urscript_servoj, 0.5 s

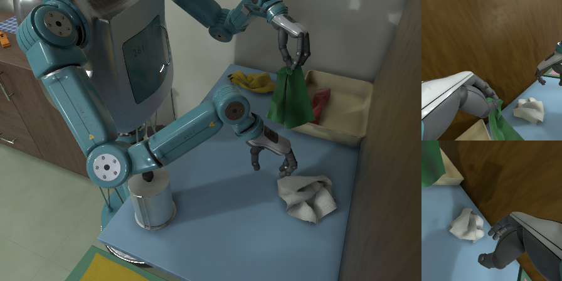R joints 42 25 -33 102 27 -84 25, 544 -166 972, 0 -1 -100, 98 21 0, 47, tips 15 16 124, 21 78 125, 4 78 125. L joints 40 26 -22 119 41 -76 30, 520 107 1105, 19 -41 -89, -91 27 -32, 0, tips 16 -45 122, 21 -57 125, 4 -54 123. Torso joints 369. Base. Camera 602 -713 1582, -26 67 -70, 93 37 0
servoj([0.7263, 0.4353, -0.5846, 1.7813, 0.4653, -1.4713, 0.4382]) # right
rq_move(131) # right
set_thumb([0.015, 0.016, 0.124]) # right
set_index([0.021, 0.078, 0.125]) # right
set_middle([0.004, 0.078, 0.125]) # right
servoj([0.6966, 0.4590, -0.3889, 2.0712, 0.7240, -1.3304, 0.5268]) # left
rq_move(255) # left
set_thumb([0.016, -0.045, 0.122]) # left
set_index([0.021, -0.057, 0.125]) # left
set_middle([0.004, -0.054, 0.123]) # left
set_torso([0.369])
set_base([0.000, 0.000, 0.0000])

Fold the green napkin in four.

set_index([0.021, 0.077, 0.125]) # right
servoj([0.7474, 0.5081, -0.2011, 2.2179, 0.8116, -1.4657, 0.7351]) # left
set_thumb([0.018, -0.062, 0.114]) # left
set_index([0.020, -0.041, 0.118]) # left
set_middle([0.005, -0.050, 0.121]) # left
